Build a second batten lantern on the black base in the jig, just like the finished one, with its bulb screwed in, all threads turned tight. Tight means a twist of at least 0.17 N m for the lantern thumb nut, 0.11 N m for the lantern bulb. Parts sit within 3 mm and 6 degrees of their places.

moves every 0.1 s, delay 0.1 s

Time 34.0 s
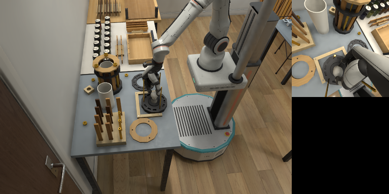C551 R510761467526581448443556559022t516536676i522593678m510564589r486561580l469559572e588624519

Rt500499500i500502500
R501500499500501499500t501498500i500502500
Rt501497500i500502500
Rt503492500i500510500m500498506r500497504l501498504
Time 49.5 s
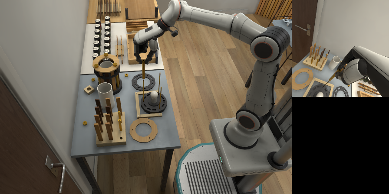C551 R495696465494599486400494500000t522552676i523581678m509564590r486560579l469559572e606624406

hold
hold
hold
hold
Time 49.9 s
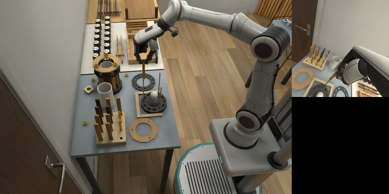C551 R495696465494599486400494500000t522552676i523581678m509564590r486560579l469559572e606624406

hold
hold
hold
R500500499
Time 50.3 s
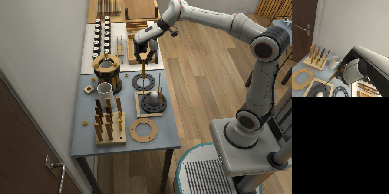C551 R495696465494599486400494500000t522552676i523581678m509564590r486560579l469559572e606624406

hold
hold
hold
R500503500
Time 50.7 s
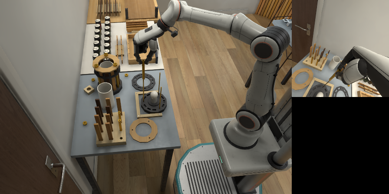C551 R495696465494599486400494500000t522552676i523581678m509564590r486560579l469559572e606624406

R500506501
R500505500
R501502500
R501502499
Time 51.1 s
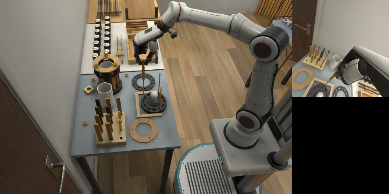C551 R494698465494599486400494500000t522552676i523581678m509564590r486560579l469559572e605625406

R501503499
R501504499
R501503500
hold
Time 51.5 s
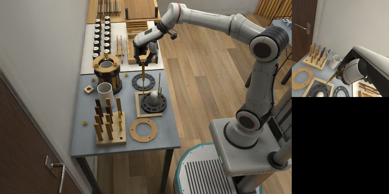C551 R495700465494599486400494500000t522552676i523581678m509564590r486560579l469559572e605625407

hold
R500499499
hold
hold
hold
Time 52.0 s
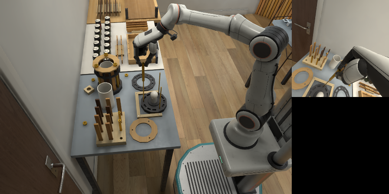C551 R494701465494599486400494500000t522552676i523581678m509564590r486560579l469559572e605625407

R502522499501499501500
R502546498
R501558498
R501554499
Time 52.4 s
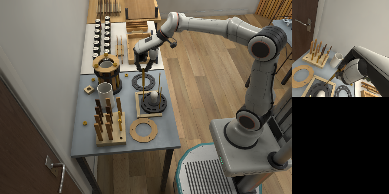C551 R495714465493599487400493499000t522552676i523581678m509564590r486560579l469559572e604625408

R501554500501500501500
R501554499
R501545499
R501535499
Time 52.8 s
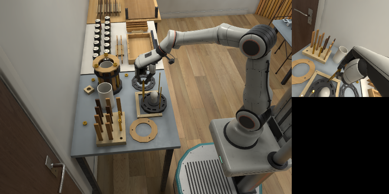C551 R495737465493599487400493498000t521552676i523581678m509564590r486560579l469559572e598627413

R501525499
R501517499
R501510499
R501507499t500509497i501491497r500501500
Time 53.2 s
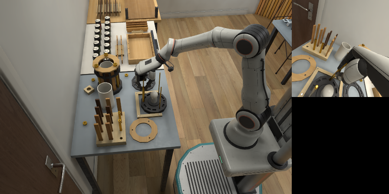C551 R495747465493599487400493499000t521552676i523581678m509564590r486560579l469559572e595629417

Rt500503499i500497499
Rt500499500i500501500r500499500
Rt500499500r500499500
Rt500498500i500502500
Rt500498500i500502500
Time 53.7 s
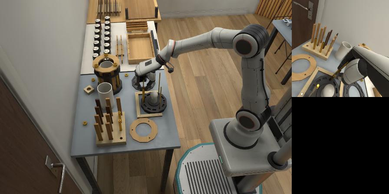C551 R495748465493599488400493499003t521549676i523583678m509564590r486559580l469559572e594630417

Rt500497500i499503500
Rt500498500
Ri499502500m500497505r500500505l501498505
Rt500499500i500502500m500499505r500499505l500498504
Rm499499511r500498510l501497508
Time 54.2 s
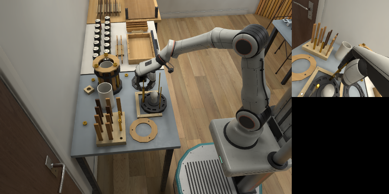C551 R495749465493599488400493499005t521547676i522586678m510562592r486559582l469558574e594630417

Rm499500508l500499504
Rm500500505r500499506
Rt500499501m500500503r500500503l500500502
Rm500500503r500500503l501500502
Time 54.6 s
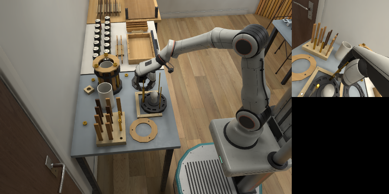C551 R495749465493599488400493499006t521547676i522587678m509562601r486557590l469556580e594630418

R500496499l501500502
R500476499m500500503l501500503
R501454499r500500501
R501442499
R500446498
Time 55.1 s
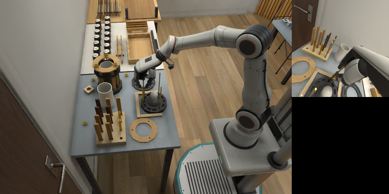C551 R495739465492599488400492499007t521546677i522587678m509562605r486557593l470556584e598628414

R494460489499505500500
R488478479498511500500
R483496470498515500500
R481508466498518501500
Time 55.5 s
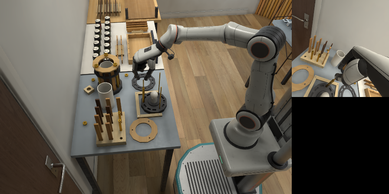C551 R492722460491599487401492507007t521546677i522587678m509562605r486557594l470556584e604625406

R482513467498517501500
R483512469498516501500
R485511473499514501500
R488508478500511501500
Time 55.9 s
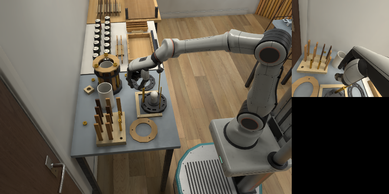C551 R484726446488598486406493532007t521546677i522587678m509562605r486557594l470556584e606624400

R490506482500509501500
R491506483499509501500
R491506483499509501500
R492506485499508501500
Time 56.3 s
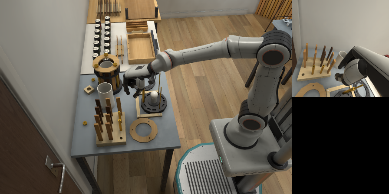C551 R479730438485598488412492547007t521546677i522587678m509562605r486557594l470556584e606624398

R492506485499507501500
R493505486499507501500
R493505486499508501500
R492505486499508501500
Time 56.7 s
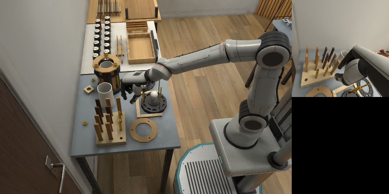C551 R475733431482598488418492556007t521546677i522587678m509562605r486557594l470556584e604624397

R491506484499508500500
R490506483499509500500
R489507482499510501500
R488508480499511501500
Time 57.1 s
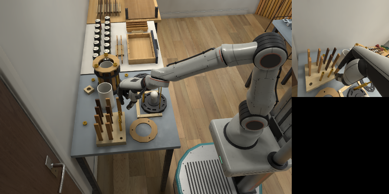C551 R472735425481598489424493565007t521546677i522587678m509562605r486557594l470556584e600624396

R486511475499514501500
R484514473499515501500
R489518481499510501500
R496518492
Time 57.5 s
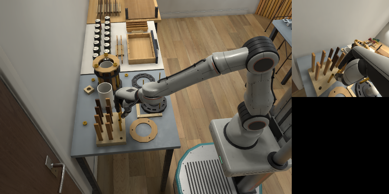C551 R466740415478597491438493578007t521546677i522587678m509562605r486557594l470556584e592627393

R500511499
hold
R502499500
R502499500
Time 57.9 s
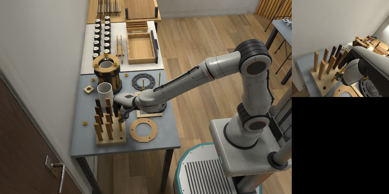C551 R464746411477597492442493581007t521546677i522587678m509562605r486557594l470556584e588628392

hold
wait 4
R501499501
hold
hold
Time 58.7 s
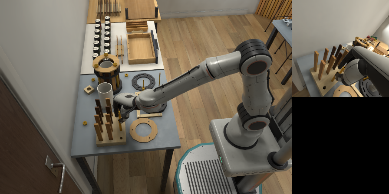C551 R464746411477597492442493581007t521546677i522587678m509562605r486557594l470556584e588628392

R501500500500501500500
R502507501
R502514501
R502515501
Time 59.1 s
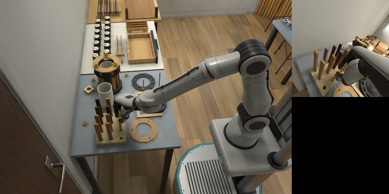C551 R464748412477597492443493582007t521546677i522587678m509562605r486557594l470556584e587628392

R501511501
R501507501
R501505500
hold
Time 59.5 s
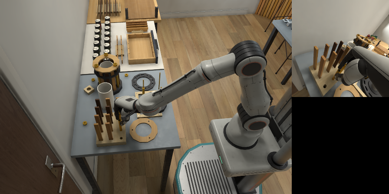C551 R464753412477597492443494582007t521546677i522587678m509562605r486557594l470556584e584630393

hold
hold
Rt500506499i500496500
hold
Rt500506500i500496500
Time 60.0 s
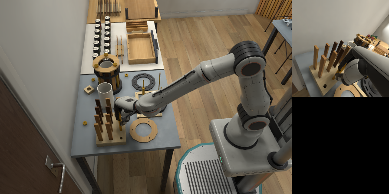C551 R464753412477597492443493582004t521548677i522585678m509562605r486557594l470556584e584630392

Rt500504500i500495500
Rt500499500i500499500
Rt501504498i501494498m500500499r500500498l500500499
Rt502510496i502490496m500499495r500500496l500500496
